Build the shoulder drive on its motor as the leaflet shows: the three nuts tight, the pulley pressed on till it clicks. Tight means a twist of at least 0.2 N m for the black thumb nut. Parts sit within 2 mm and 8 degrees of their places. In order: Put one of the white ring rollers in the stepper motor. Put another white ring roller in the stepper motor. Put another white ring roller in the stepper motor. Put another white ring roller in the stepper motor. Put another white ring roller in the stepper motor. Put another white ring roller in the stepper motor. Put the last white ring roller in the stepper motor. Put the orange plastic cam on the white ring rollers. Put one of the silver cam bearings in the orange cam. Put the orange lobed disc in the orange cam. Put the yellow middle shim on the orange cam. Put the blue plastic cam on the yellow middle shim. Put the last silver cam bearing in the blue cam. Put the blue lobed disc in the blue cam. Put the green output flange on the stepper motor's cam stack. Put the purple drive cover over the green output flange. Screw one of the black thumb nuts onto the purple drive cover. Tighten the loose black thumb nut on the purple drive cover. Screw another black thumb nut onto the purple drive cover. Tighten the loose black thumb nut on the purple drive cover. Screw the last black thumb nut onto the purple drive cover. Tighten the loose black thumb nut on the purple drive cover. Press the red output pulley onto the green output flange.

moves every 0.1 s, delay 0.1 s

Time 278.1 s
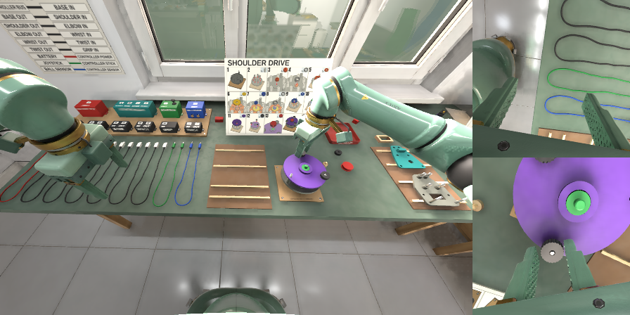C552 R556602337500600500421499438031e608556286 L427585300500600500510500599077e368535258 E500551

R500500499500479500500
R500499499500458500500
R500499500501449500500
R500499500501447501500
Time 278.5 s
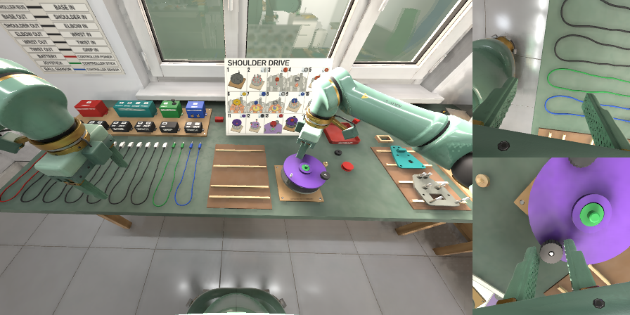C552 R556602336500600500454500411031e608554287 L427585300500600500510500599077e368535258 E500551

R501499500500446501500
R501499500500446500500
R500499499500447500500
R500499499500446501500
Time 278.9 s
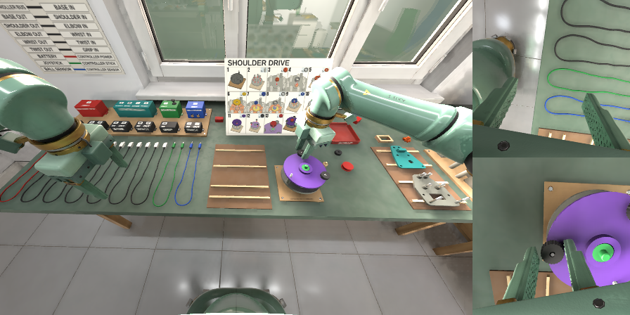C552 R556602336500600500544500410031e609547287 L427585300500600500510500599077e368535258 E500551

R500499500500446501500
R500500500500447501500
R500499499501446501500
R500499499501446500500
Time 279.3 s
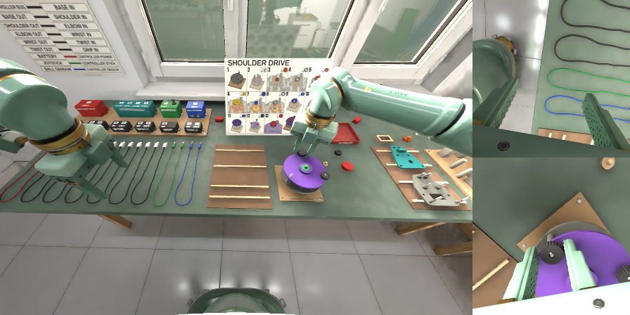C552 R556602336500600500596500472031e610543287 L427585300500600500510500599077e368535258 E500551

R500499499500446500500
R500499500500447501500
R500499500500447501500
R501499499500446501500
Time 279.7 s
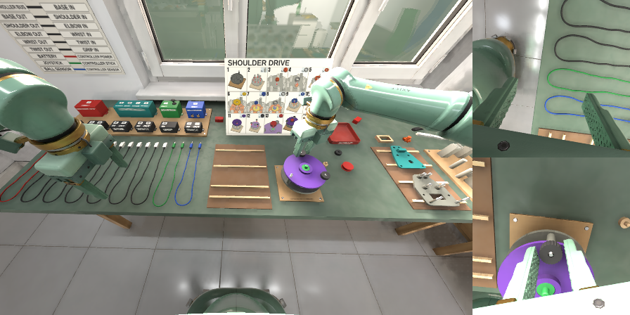C552 R556602336500600500586500551031e609539288 L427585300500600500510500599077e368535258 E500551

R500499500500446500500
R500500500500447500500
R500499500500447501500
R500499499500446501500
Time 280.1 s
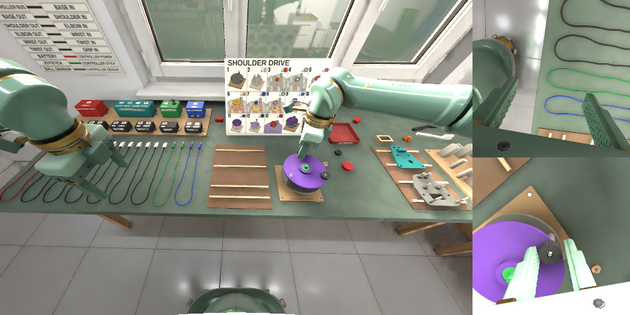C552 R556602337500600500521500598031e609536288 L427585300500600500510500599077e368535258 E500551

R500499499500446501500
R500500499500446500500
R501499500500446500500
R501499500500446501500
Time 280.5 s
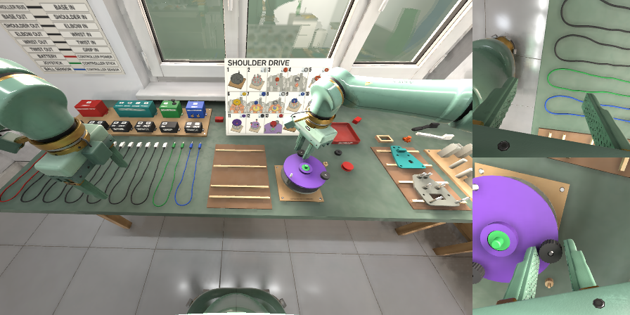C552 R556602336500600500441500581031e608532288 L427585300500600500510500599077e368535258 E500551

R500499499500447501500
R500500499500448500500
R500500500500460500500
R500500500500475500500
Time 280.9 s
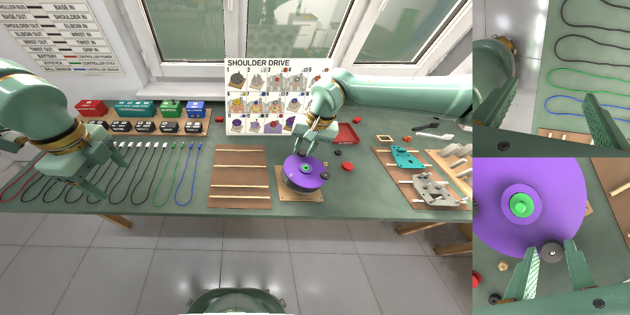C552 R556602337500600500402500520031e608530288 L427585300500600500510500599077e368535258 E500551

R500500499500488500500
hold
hold
R500499500500500500469
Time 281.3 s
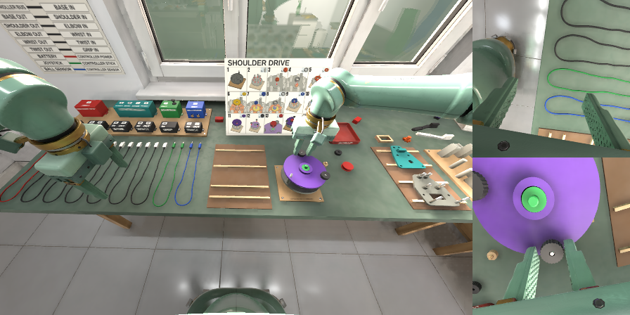C552 R556602336500600500400500510031e608530288 L427585300500600500510500599077e368535258 E500551

hold
hold
hold
R501499499500503500500
R501499499500521500500
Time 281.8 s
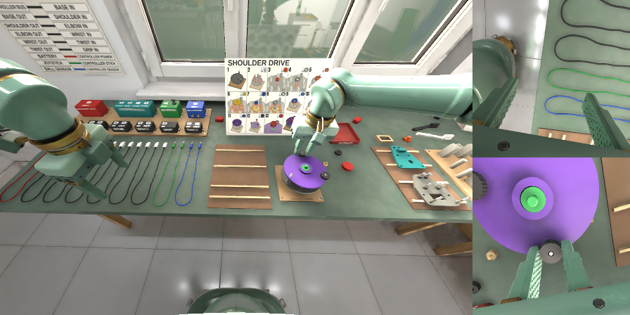C552 R556602336500600500400500510025e608530289 L427585300500600500510500599077e368535258 E500551

R501499499500542499500
R501499499500552499500
R500499500500553499500
R500499500500553499500
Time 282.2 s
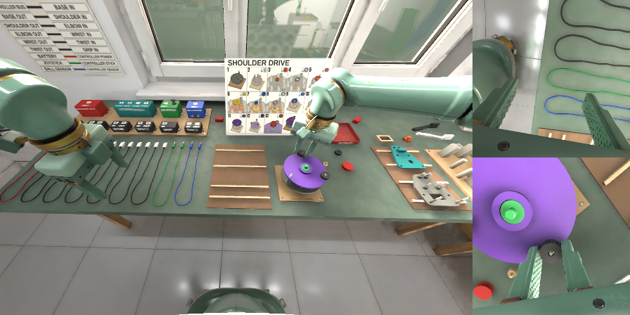C552 R556602336500600500425500566025e608532288 L427585300500600500510500599077e368535258 E500551

R500499500500553499500
R500499500500554500500
R500499500500553500500
R500499500500553499500
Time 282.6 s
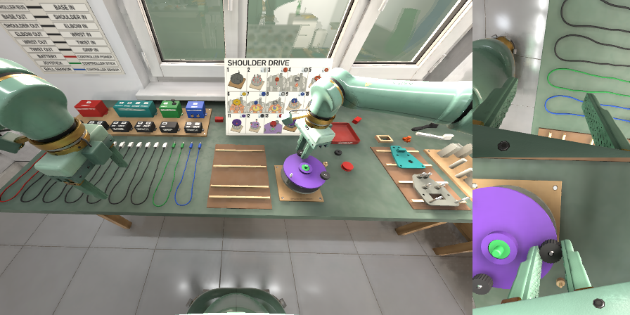C552 R556602336500600500497500600025e609535288 L427585300500600500510500599077e368535258 E500551

R500499500500553499500
R500499501500552500500
R500499501500553500500
R500499501501554499500
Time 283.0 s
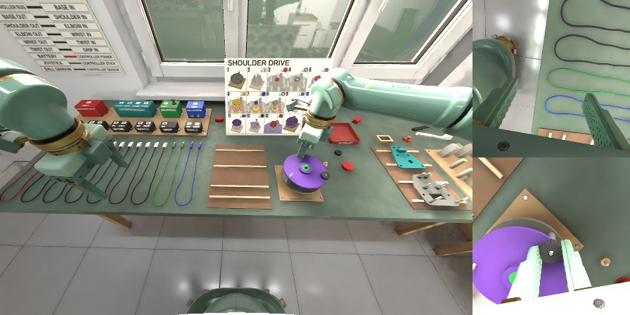C552 R556602336500600499571501571025e609539288 L427585300500600500510500599077e368535258 E500551

R500499501501553499500
R500499501501553499500
R500499501500553499500
R500499501500553499500
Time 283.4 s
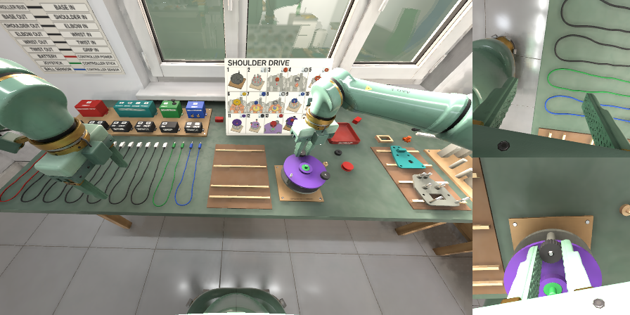C552 R556602336500600500600500507025e610542288 L427585300500600500510500599077e368535258 E500551

R500499501501554499500
R501499501501554499500
R500499500500554500500
R499499499500554500500
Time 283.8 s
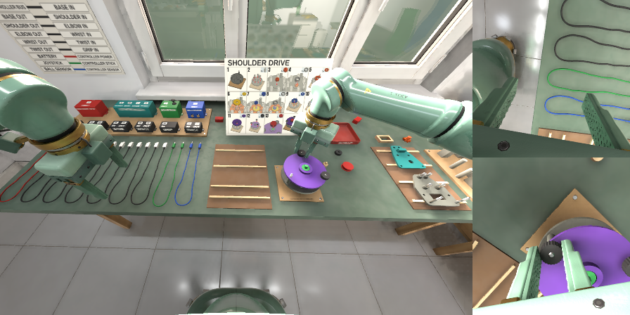C552 R556602336500600500566500425026e609547287 L427585300500600500510500599077e368535258 E500551

R499499499500554499500
R499500500500553499500
R499500500500554500500
R499500500500553500500
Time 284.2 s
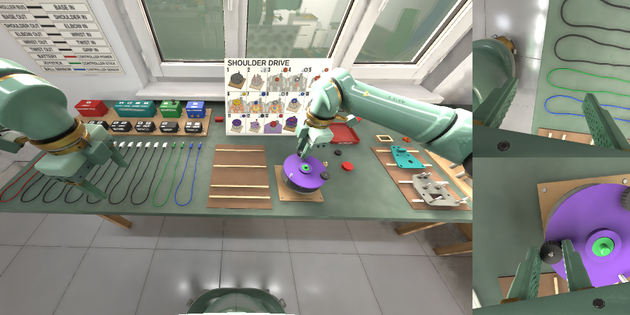C552 R556602336500600500490500400026e609552287 L427585300500600500510500599077e368535258 E500551

R500500500500552500500
R500500500500540499500
R500500500500525499500
R500500500500514500500
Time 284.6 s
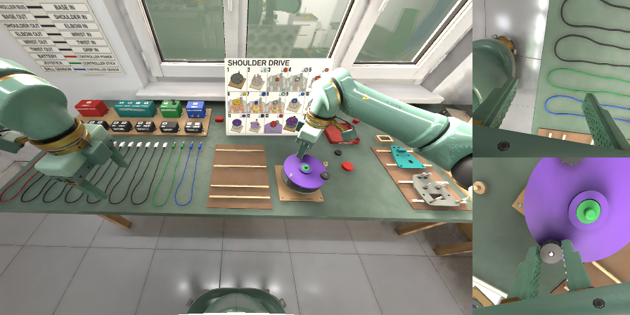C552 R556602336500600500431500428025e608555287 L427585300500600500510500599077e368535258 E500551

R500500500500509500500
R500500500500506500500
R500500500500504500500
R500500500500503500500
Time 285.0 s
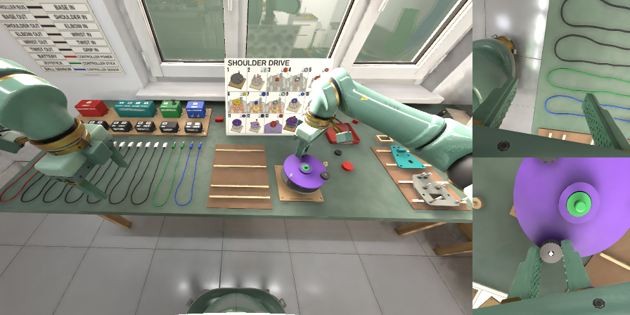C552 R556602336500600500423500437025e608556287 L427585300500600500510500599077e368535258 E500551

hold
hold
R501500500500500500514
R501500500500500500511
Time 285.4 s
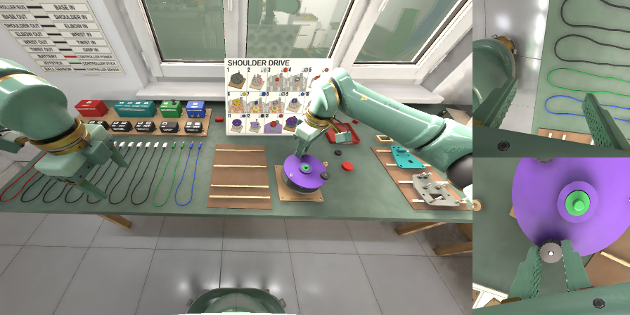C552 R556602337500600500422500438027e608556287 L427585300500600500510500599077e368535258 E500551

R500499499
hold
R500495499
R500489500
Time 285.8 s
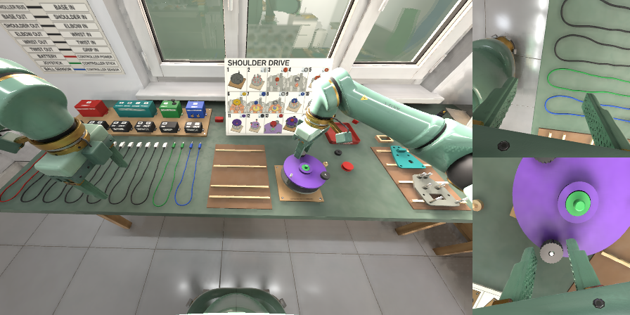C552 R556602336500600500422500438036e608555287 L427585300500600500510500599077e368535258 E500551

R506485502500494500500
R517489506500480501500
R529496511500467501505
R537507514500459500500
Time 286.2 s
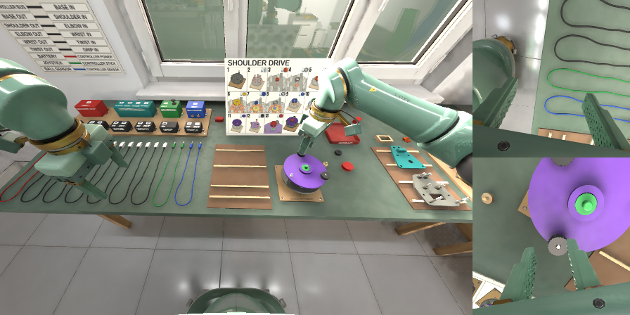C552 R562597338500600500436500423037e611551285 L427585300500600500510500599077e368535258 E500551

R540513516500454500497
R541515516501452501500
R541515515501452501500
R541515515501453500500
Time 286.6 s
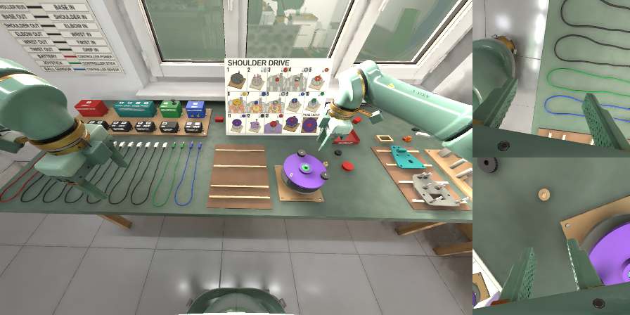C552 R579603345499600500501500400038e615548282 L427585300500600500510500599077e368535258 E500551

R541515516501453500500
R540515516501453500500
R537514515501456500500
R531512512501463500500
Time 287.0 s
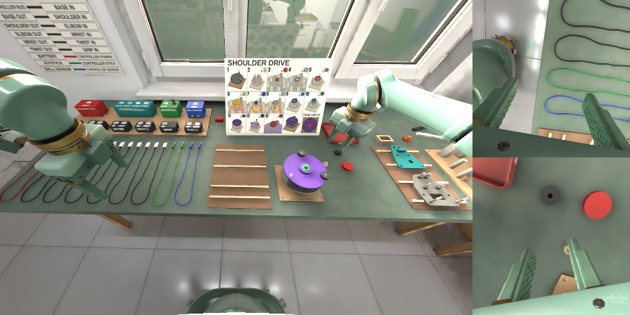C552 R598610352499600499566500425038e614548283 L427585300500600500510500599077e368535258 E500551

R523510509501473500500
R512509505501485500500
R504508501501494499500
hold
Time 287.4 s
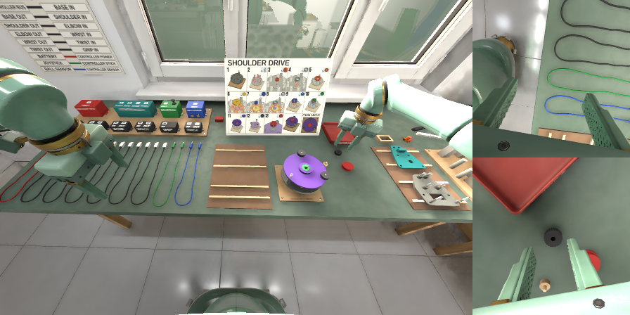C552 R606615355499600500588500452038e612549284 L427585300500600500510500599077e368535258 E500551

R500500500
R500499500
hold
R500502499
R500506499
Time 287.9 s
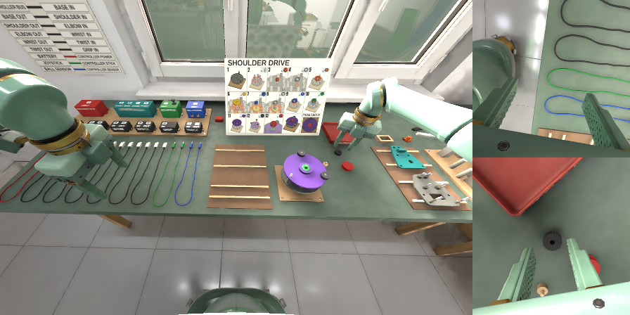C552 R606615355500600500588500452038e613549284 L427585300500600500510500599077e368535258 E500551

R500511499
R500515498
R500515498
R500509499
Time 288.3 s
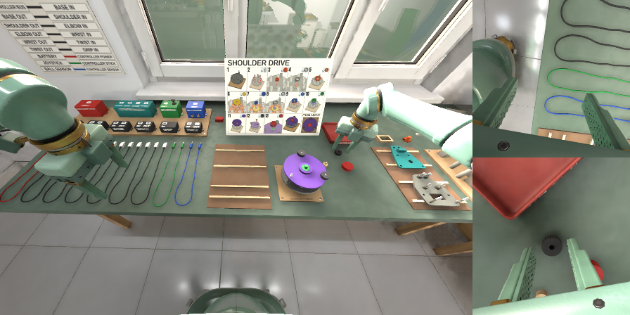C552 R606621355500600500588500452038e612552284 L427585300500600500510500599077e368535258 E500551

R499505499
R499503500
hold
R500500500
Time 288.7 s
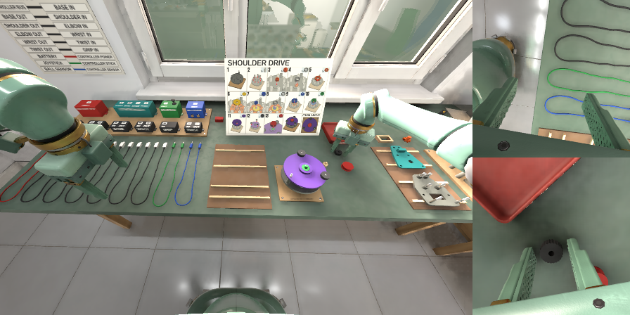C552 R606624355500600500588500452038e611553284 L427585300500600500510500599077e368535258 E500551

R500500499500500501462
hold
hold
hold
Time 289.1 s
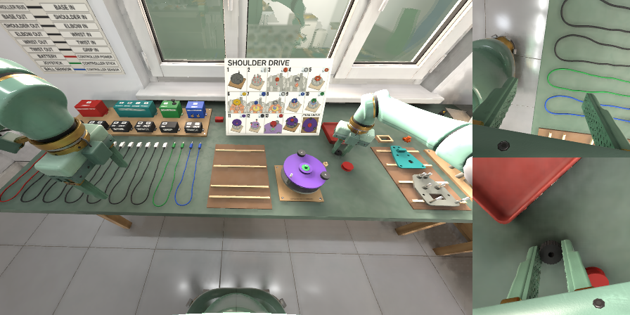C552 R606624355499600500588501452025e611553284 L427585300500600500510500599077e368535258 E500551

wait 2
R500491500500499499500
R498481498500496499500
R491472494500484500500
R483468489500471501500
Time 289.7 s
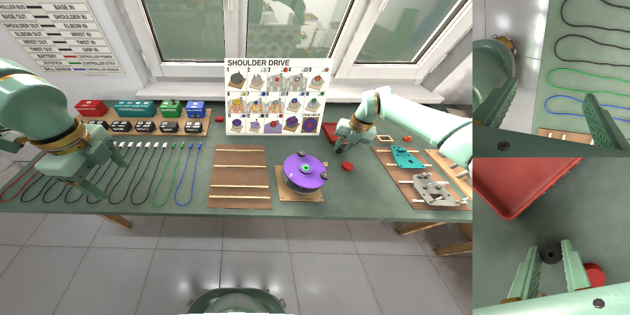C552 R605618354500600500591500458025e614549283 L427585300500600500510500599077e368535257 E500551

R477476485500460501500
R474485484500454501500
R472489483499452500500
R471489482499451500500
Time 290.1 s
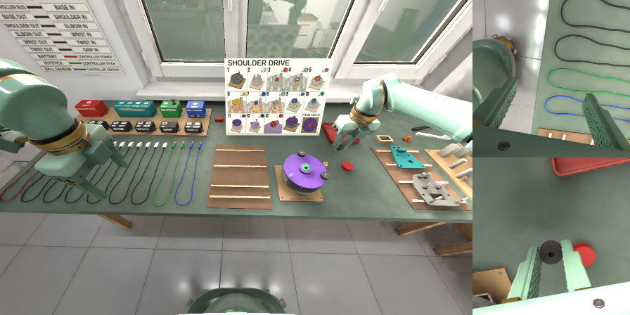C552 R595609348500600501598500518025e618544280 L427585300500600500510500599077e368535258 E500551

R472488482499450501500
R473489483499451501500
R472489483500451501500
R471489483500451501500
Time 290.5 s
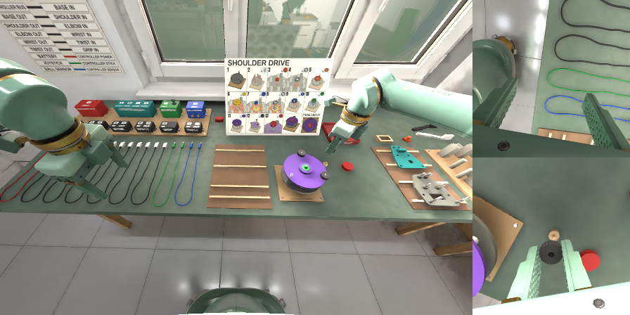C552 R584605342500600500566500575025e619541279 L427585300500600500510500599077e368535258 E500551

R472489483500452501500
R472489483499452500500
R472489483499451500500
R473489483500452500500
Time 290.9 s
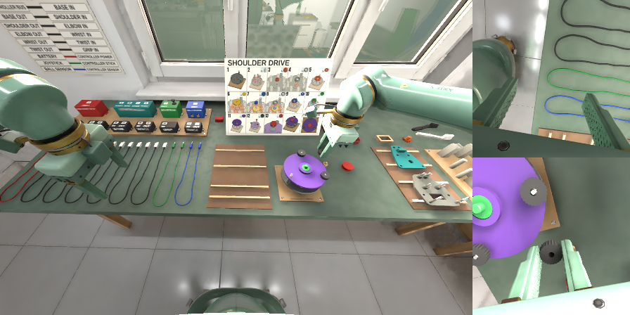C552 R569599334500600500487500599025e617535281 L427585300500600500510500599077e368535258 E500551

R473489483500451501500
R472489483499451501500
R472489483499452500500
R472489483499452500500
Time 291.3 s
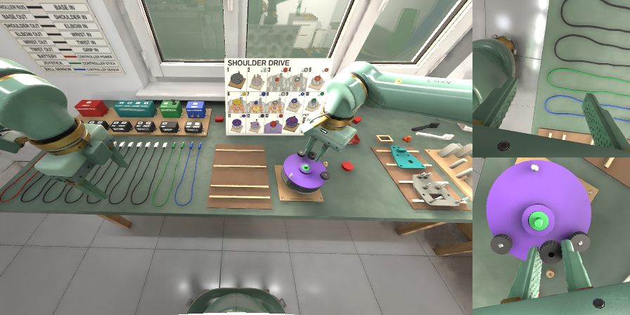C552 R557595327500600500423500564025e614530284 L427585300500600500510500599077e368535258 E500551

R473489483500452501500
R474491484500454501500
R479502487499462500500
R485513491499473500500
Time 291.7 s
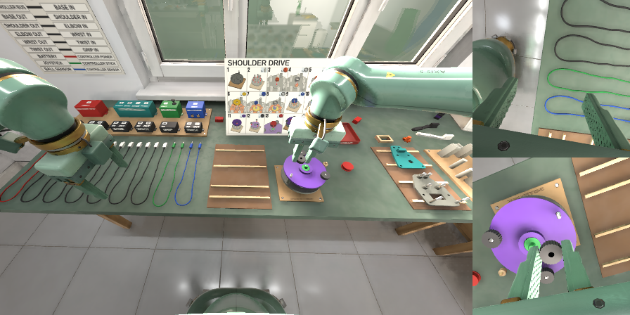C552 R545591320500600501400500498025e608526288 L427585300500600500510500599077e368535258 E500551

R492515495500486500500
R498511498500495500500
R500506499
hold
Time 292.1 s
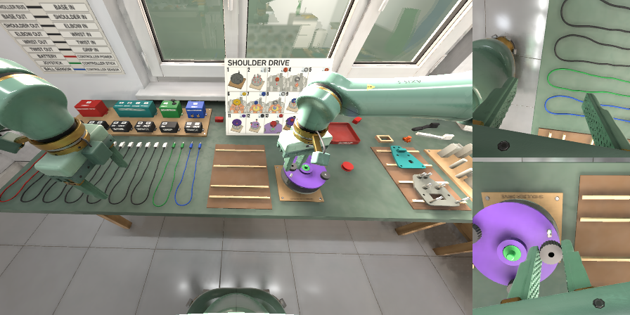C552 R542597318501600500402500479025e607529289 L427585300500600500510500599077e368535258 E500551

hold
hold
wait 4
R501500497
R502502494
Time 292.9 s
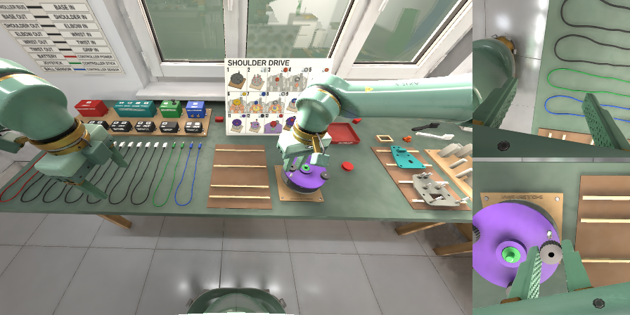C552 R542597318500600500402500479025e607529289 L427585300500600500510500599077e368535258 E500551

R502502493
R501501493
R500501496
R500501498
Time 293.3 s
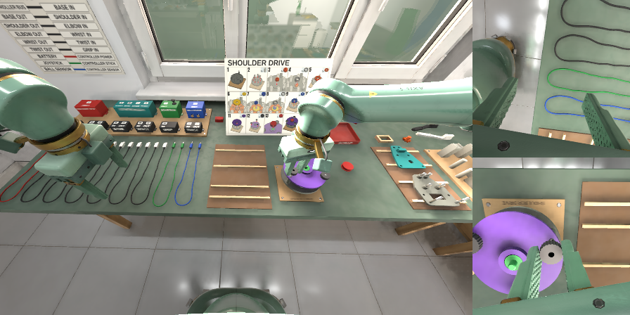C552 R543598315500600500402500479025e608529288 L427585300500600500510500599077e368535258 E500551

R500502499
R500503500
R500504500
R500504500
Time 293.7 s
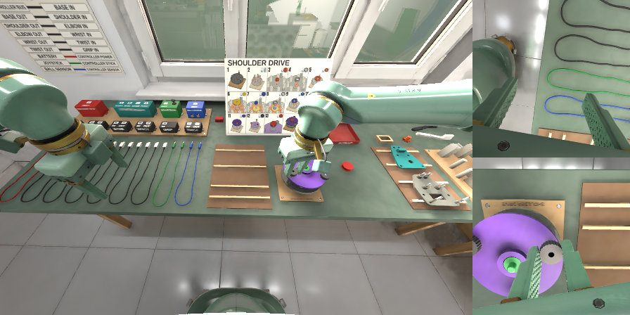C552 R543600315500600500402500479025e608530288 L427585300500600500510500599077e368535258 E500551

R500502500
hold
hold
R500502500
R500504500
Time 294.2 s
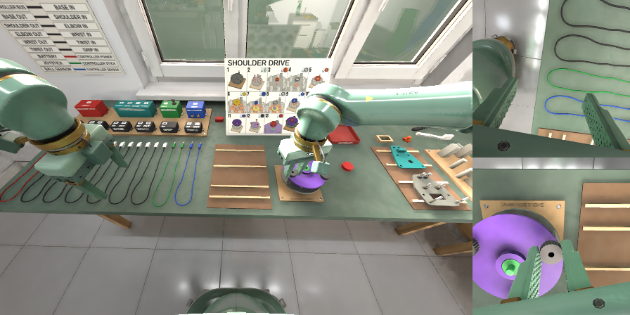C552 R543601315500600500402500479025e608530289 L427585300500600500510500599077e368535258 E500551

R501504500
R501503500501504501500
R501502500501523500500
R500502500500543500500
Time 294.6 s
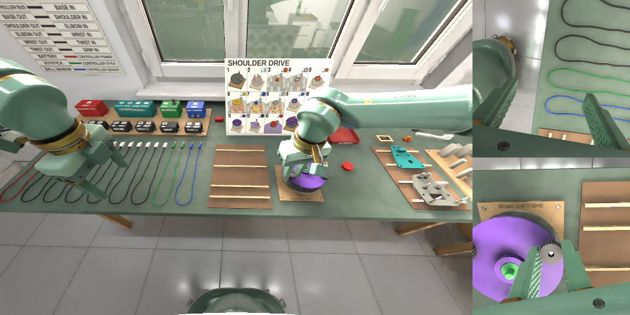C552 R543602315500600500400500494025e608532289 L427585300500600500510500599077e368535258 E500551

R500502500500553500500
R500502500500554499500
R500501500500554499500
R500501500501555500500
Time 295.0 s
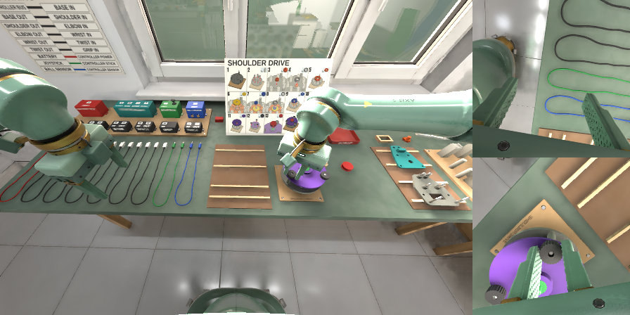C552 R543602315500600500426500568025e609536288 L427585300500600500510500599077e368535258 E500551

R500501500501555500500
R500501500500555500500
R500501500500554500500
R500501500500554499500
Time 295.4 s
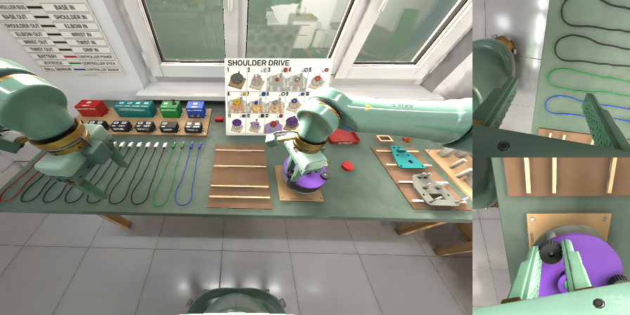C552 R543602315500600500501500600025e610541288 L427585300500600500510500599077e368535258 E500551

R500501500500554499500
R500501500501554500500
R500501500501555500500
R500501500500554499500
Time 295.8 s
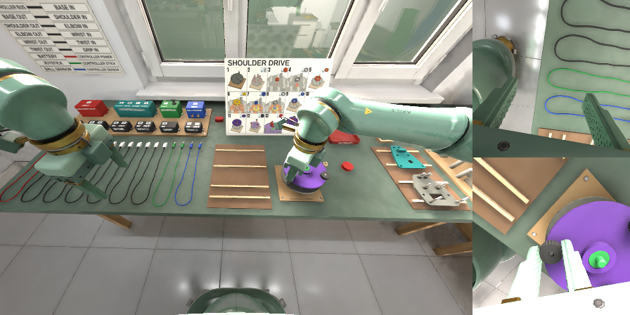C552 R543602315500600500574500567025e610546287 L427585300500600500510500599077e368535258 E500551

R499501501500554499500e499517499
R499501501501554499500
R500501501501554500500
R500501500501555500500
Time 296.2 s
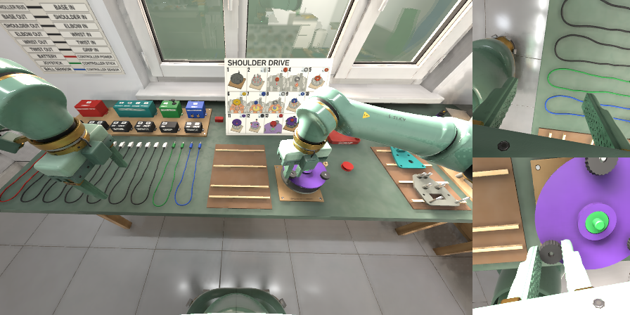C552 R543602315500600500600500492025e609552287 L427585300500600500510500599077e368535258 E500551

R500501500500555499500
R500501501500554500500
R500501500500554500500
R500501500500554499500e498507500
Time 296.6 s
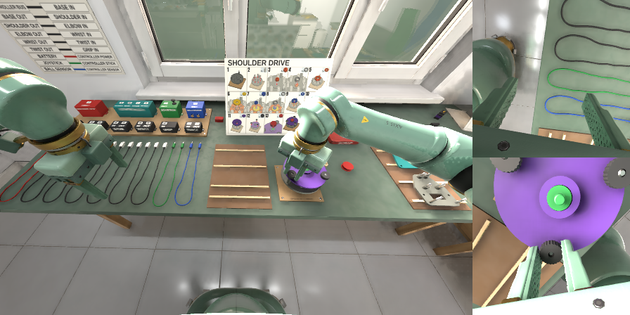C552 R543602315500600500561500421025e608558286 L427585300500600500510500599077e368535258 E500551

R500501500500554499500e499501501
R500501500500554499500e499498501
R500500500500554499500e500500500
R500500500500551500500e499503500
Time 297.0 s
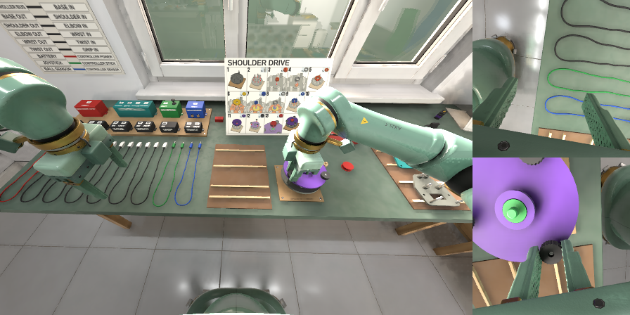C552 R543602315500600500483500401025e608559286 L427585300500600500510500599077e368535258 E500551

R500500500500536500500
R500500500500519500500
R500500500500508500500
hold
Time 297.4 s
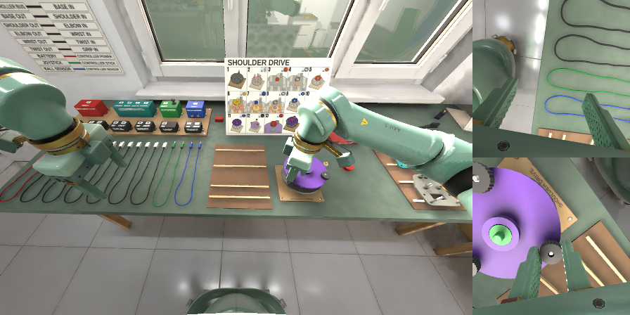C552 R543601315500600500449500414025e608560286 L427585300500600500510500599077e368535258 E500551

hold
R500500500500500500514
R500500500500500500506
hold
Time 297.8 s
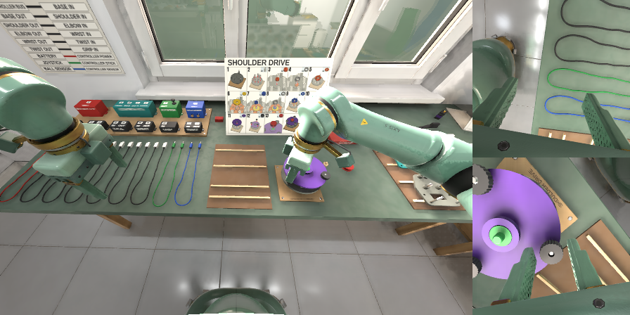C552 R543602315500600500448500414035e608560285 L427585300500600500510500599077e368535257 E500551

hold
R500500499500496500500
R500500499500477500500
R500499500500456500500
